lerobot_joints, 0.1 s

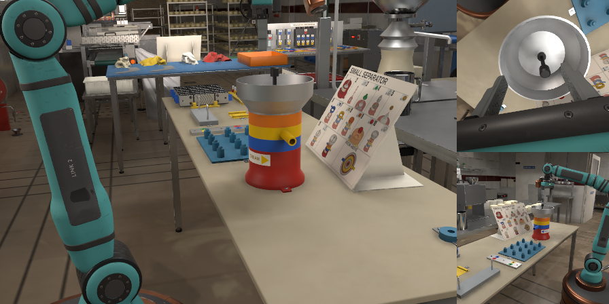R joints 9 -13 91 0 102 31, 494 -71 358, 0 0 -100, 64 77 0, 80. Camera -234 -986 445, 53 79 -30, 83 -56 -3
{"j1.pos": 9.2, "j2.pos": -13.0, "j3.pos": 90.6, "j4.pos": -0.2, "j5.pos": 102.2, "j6.pos": 30.8, "grip.pos": 73}

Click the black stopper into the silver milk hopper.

{"j1.pos": 9.1, "j2.pos": -16.2, "j3.pos": 91.0, "j4.pos": -0.2, "j5.pos": 105.2, "j6.pos": 30.8, "grip.pos": 73}
